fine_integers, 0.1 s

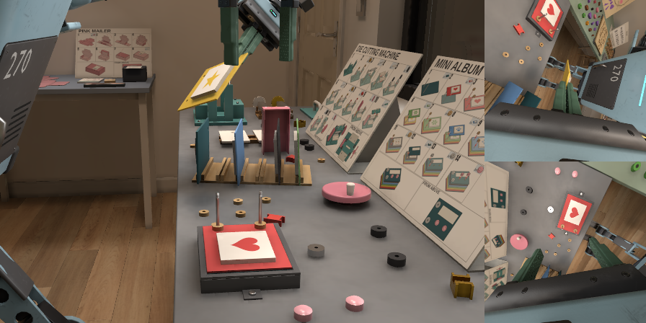R 457 -118 294, 1 -1 -100, -82 -57 0, 90. L 447 134 271, -53 -53 -66, -70 -17 70, 2. Base. Camera 374 -842 348, 8 96 -27, 100 -8 0
45693,-11799,29381,27796,-14540,163,8978,44674,13381,27136,19217,-12667,-2105,178,0,0,0

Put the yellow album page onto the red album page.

44165,-8580,29787,28759,-12568,18,8978,45685,11551,26337,18438,-10068,-2425,0,2,7,0
